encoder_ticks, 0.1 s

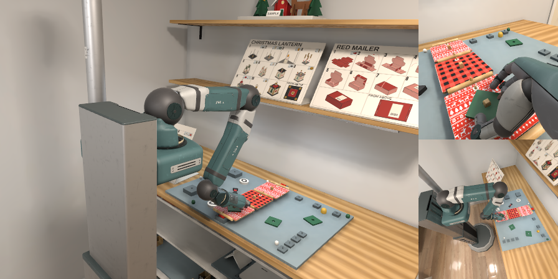R joints 5 83 129 -87 60, 429 2 929, 51 47 -72, 66 -75 -3, 33, tips 15 14 110, 16 79 111, 7 45 66. Torso joints 905. Base. Camera -484 -718 1582, 68 66 -30, 71 -70 5
2110,2996,3520,1064,2726,33,15,14,110,16,79,111,7,45,66,905,0,0,2048

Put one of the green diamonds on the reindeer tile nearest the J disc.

2111,2996,3519,1063,2726,39,14,11,116,15,83,117,7,44,70,905,0,0,2048
